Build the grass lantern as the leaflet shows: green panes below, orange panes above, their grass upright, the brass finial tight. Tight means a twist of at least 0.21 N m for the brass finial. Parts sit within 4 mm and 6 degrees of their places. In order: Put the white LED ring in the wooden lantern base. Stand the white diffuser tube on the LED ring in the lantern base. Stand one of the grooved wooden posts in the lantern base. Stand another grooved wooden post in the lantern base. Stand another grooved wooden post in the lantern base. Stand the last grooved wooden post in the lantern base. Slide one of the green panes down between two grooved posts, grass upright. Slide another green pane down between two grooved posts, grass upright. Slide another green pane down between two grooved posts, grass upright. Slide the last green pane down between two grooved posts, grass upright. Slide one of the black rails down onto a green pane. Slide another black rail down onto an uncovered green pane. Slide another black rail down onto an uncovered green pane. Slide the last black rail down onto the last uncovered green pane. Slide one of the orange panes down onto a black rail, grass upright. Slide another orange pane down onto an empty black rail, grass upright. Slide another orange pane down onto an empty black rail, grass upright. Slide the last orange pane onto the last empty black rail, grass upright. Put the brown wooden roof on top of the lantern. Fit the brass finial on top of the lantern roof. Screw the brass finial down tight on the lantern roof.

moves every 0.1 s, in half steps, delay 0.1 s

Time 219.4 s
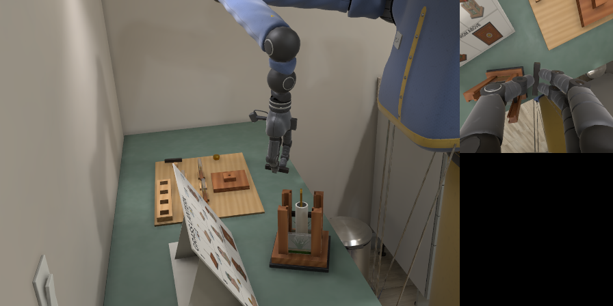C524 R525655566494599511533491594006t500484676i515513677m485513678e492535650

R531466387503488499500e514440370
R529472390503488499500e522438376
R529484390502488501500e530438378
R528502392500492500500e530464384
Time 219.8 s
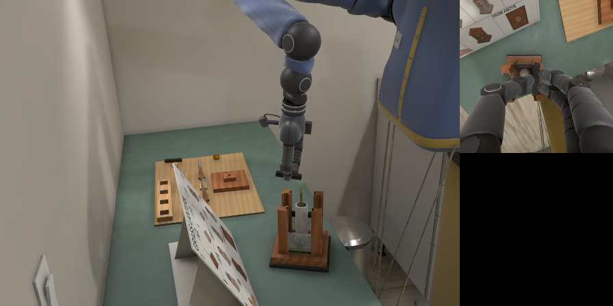C524 R532649541493599513524489596006t500484676i515513677m485513678e497521619

R524524412500496500500e526484402
R517548442e523494425
R507550470e510512458
R502536490
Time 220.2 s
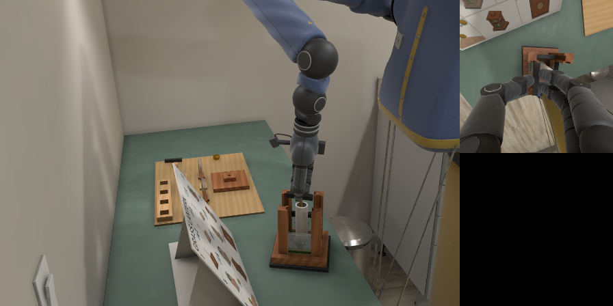C524 R535658527493599514523487597006t500484676i515513677m485513678e502520601

R502520501
hold
hold
hold
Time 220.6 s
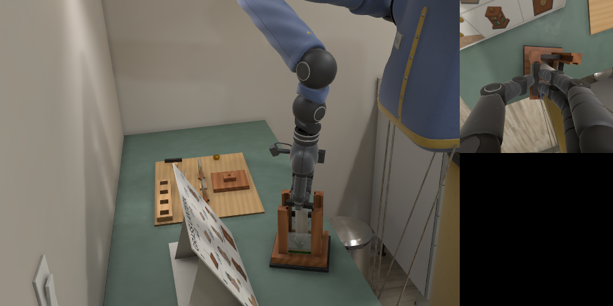C524 R535661527493599513523488597006t500484676i515513677m485513678e502522600

R503498499500498500500
hold
hold
hold
hold
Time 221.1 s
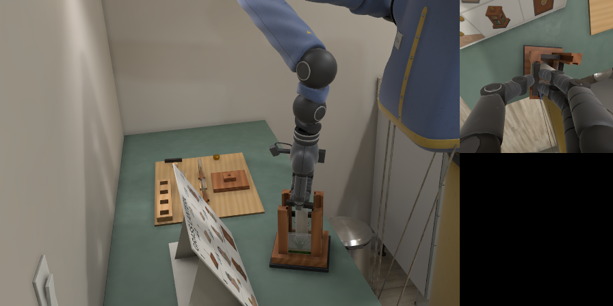C524 R535661527493599513522488597006t500484676i515513677m485513678e502522600

hold
hold
hold
R504500502
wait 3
R501500498
R499504497
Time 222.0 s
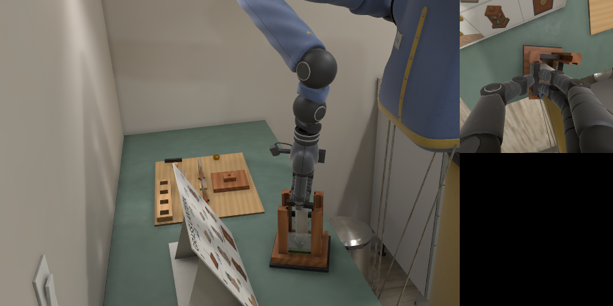C524 R535661527493599513522488597006t500484676i515513677m485513678e502522601

R500506500
R502506501
R505504498
R508500497
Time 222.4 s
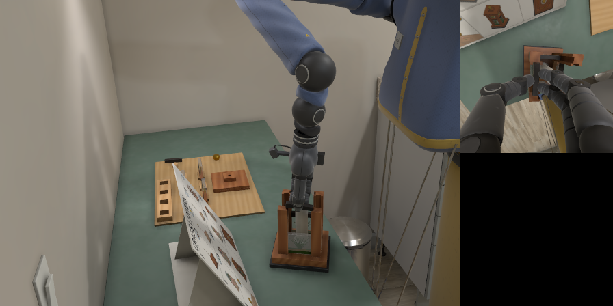C524 R535663527493599513522488597006t500484676i515513677m485513678e501523600

R505500498499500497500
R500504500499500493500
R497504501498500490500
R497504501497500488500
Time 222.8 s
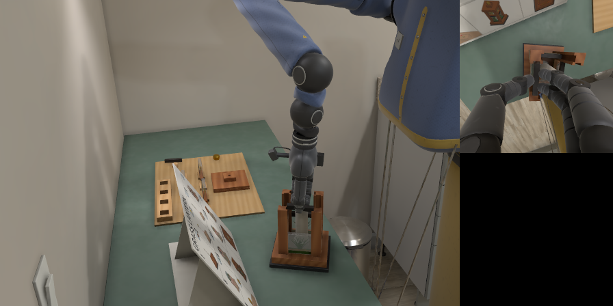C524 R535664527498599512521488597006t500484676i515513677m485513678e500525603

R498502499
R500500500499502497500
hold
hold
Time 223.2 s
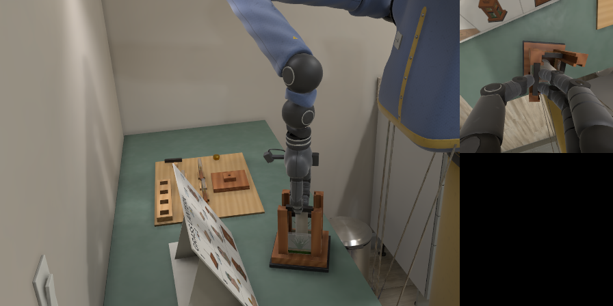C524 R534664528502599511522489597006t500484676i515513677m485513678e499527606

R503504499493500501500
R504512502484500502500
R503518503484500502500
R502522505488500501500
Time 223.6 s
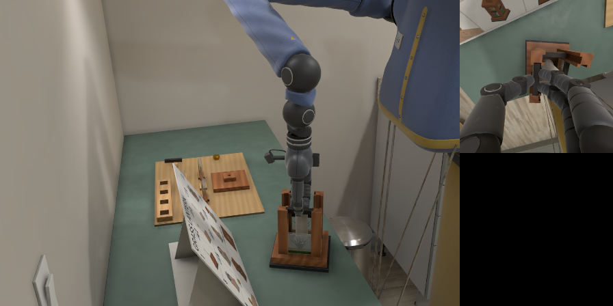C524 R534667528501600503521497598006t500484676i515513677m485513678e496530613

R504518502
R503512499
hold
R503500499
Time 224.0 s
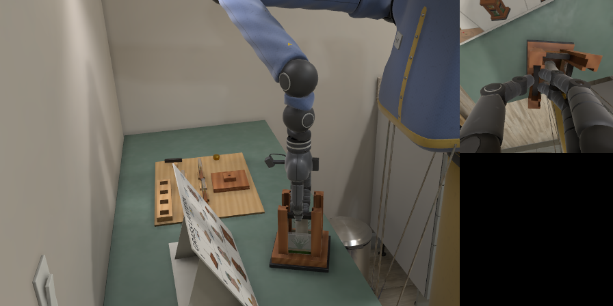C524 R535670528501600501522499598006t500484676i515513677m485513678e496533614

hold
hold
Rt500510496i500493498m500492497
Rt500503499i500497499m500497499
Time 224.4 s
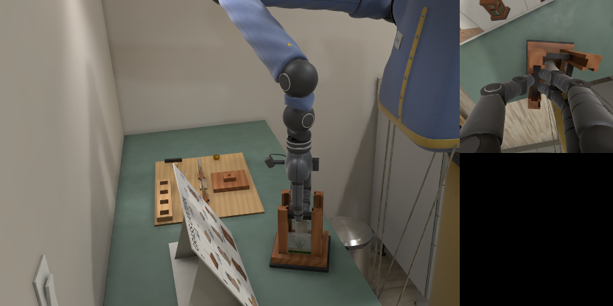C524 R535670528501600500522499598007t500484676i515514678m485513678e496533614

Rt500499500i500501500m500501500
Rt500498500i500502500m500502500
Rt500497500i500503500m500504500
Rt500496500i500504500m500505500
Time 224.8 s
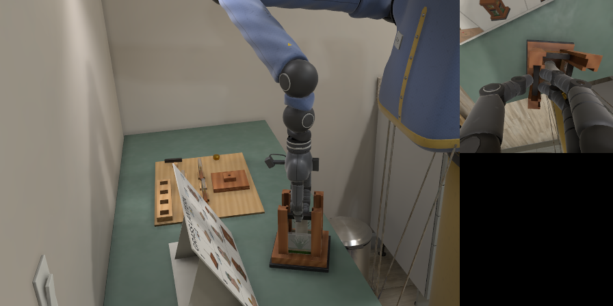C524 R535670528501600500522499598011t500482677i515516678m485515678e496533614

hold
Rt500499500m500504500
hold
hold
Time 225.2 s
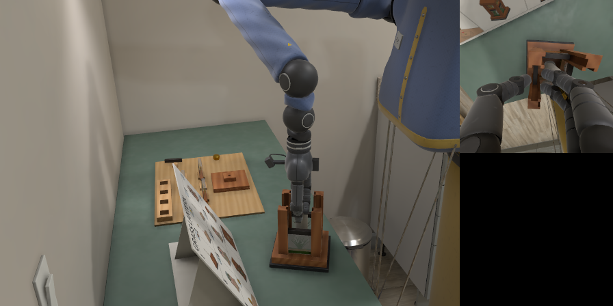C524 R535670528501600500522499598017t500479677i515519678m485519678e496533614

Rm500502500
hold
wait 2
R503496499
R503480499m500500501
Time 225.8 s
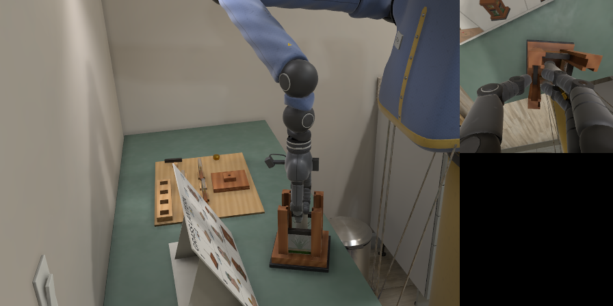C524 R535670528501600500522499598018t500479677i515519678m485520678e496533614

R501460498
R501434498e507450514
R498416505m500499500e511434525
R482426531e505446553
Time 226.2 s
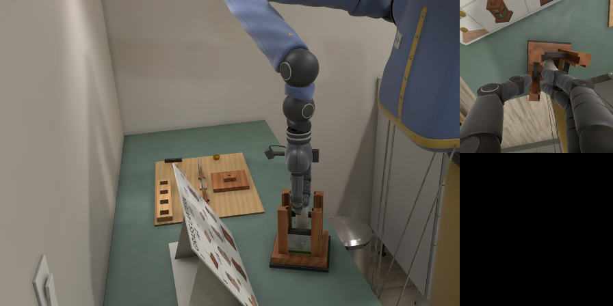C524 R534659528500600500522500598018t500479677i515519678m485520679e497522618

R465450559t500499500i500501500m500500499
R447478584500498500500
R436500600500496500500m500501500
R434516604501496498500i500501500e496504617
